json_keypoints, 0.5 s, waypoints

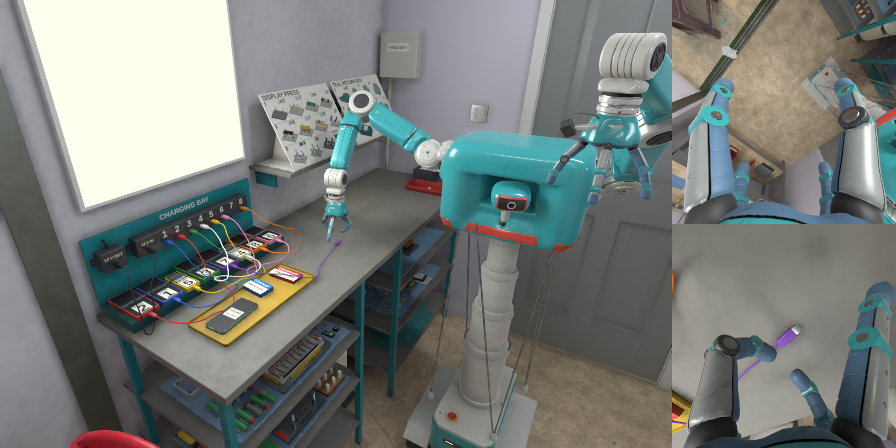R 204 -563 55, 0 0 -100, -25 97 0, 25, tips 0 -19 111, 95 0 109, 0 19 111, -96 0 108. L 538 218 488, 0 -1 -100, 0 -100 1, 126, tips 0 73 123, 73 0 123, 0 -73 123, -73 0 123. Base. Camera 1369 214 741, -75 -50 -42, -55 83 -2
{"right": {"points": [204.8, -563.5, 175.5, 210.0, -585.1, 55.4, 198.8, -541.0, 55.6], "thumb": [0.0, -19.4, 110.9], "index": [95.2, 0.0, 109.5], "middle": [0.0, 19.5, 111.0], "ring": [-96.2, 0.0, 108.1]}, "left": {"points": [537.3, 218.8, 607.9, 537.7, 145.1, 488.3, 537.6, 291.2, 487.4], "thumb": [0.0, 72.7, 123.1], "index": [72.8, 0.0, 123.1], "middle": [0.0, -72.7, 123.1], "ring": [-72.8, 0.0, 123.1]}, "base": [0.0, 0.0, 0.000]}

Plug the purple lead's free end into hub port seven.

{"right": {"points": [199.5, -561.9, 117.2, 202.1, -585.6, -2.8, 197.1, -538.6, -2.9], "thumb": [0.0, -19.9, 110.9], "index": [96.9, 0.0, 108.1], "middle": [0.0, 20.5, 111.0], "ring": [-96.3, 0.0, 108.0]}, "left": {"points": [537.2, 218.7, 607.9, 537.6, 145.0, 488.3, 537.5, 291.1, 487.4], "middle": [0.0, -72.8, 123.1]}, "base": [0.1, 0.0, 0.000]}
